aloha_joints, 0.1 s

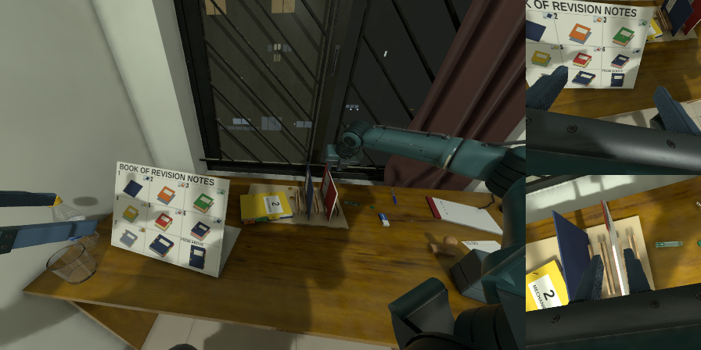R joints 103 73 -107 89 68 -63 -128, 552 -514 956, 48 -27 -84, -49 -87 0, 28. L joints 51 60 -17 135 -92 81 13, 403 175 1113, 54 -56 -63, -75 -67 -5, 110. Torso joints 359. Base. Camera 112 -34 1307, 77 -32 -55, -38 -93 0
[0.894, 1.053, -0.295, 2.353, -1.613, 1.412, 0.230, 1.00, 1.798, 1.266, -1.870, 1.548, 1.195, -1.100, -2.231, 0.25, 0.359, 0.000, 0.000, 0.000]

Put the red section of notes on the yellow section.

[0.894, 1.052, -0.295, 2.352, -1.613, 1.412, 0.230, 1.00, 1.777, 1.250, -1.873, 1.520, 1.194, -1.074, -2.231, 0.25, 0.359, 0.000, 0.000, 0.000]
